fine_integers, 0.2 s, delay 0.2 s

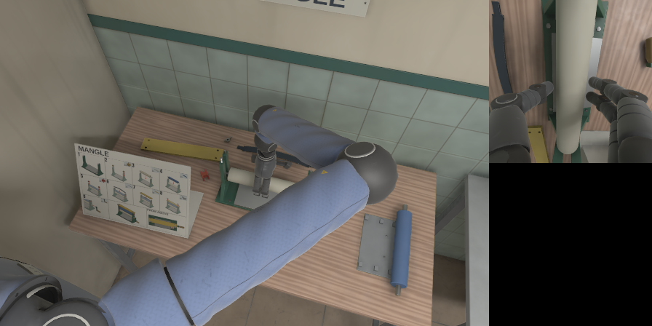R 767 -313 897, 1 -1 -100, -100 -5 0, 62, tips 0 -43 177, 15 42 179, -15 41 179. Base. Camera 104 -502 2125, 49 20 -85, 34 -94 -2
76700,-31259,89706,22765,-21588,172,6174,0,-4281,17666,1517,4184,17856,-1517,4102,17859,0,0,0

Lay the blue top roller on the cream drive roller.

76682,-31188,94072,22765,-21590,174,6811,0,-4581,17666,1517,4485,17856,-1517,4503,17859,2,-1,3
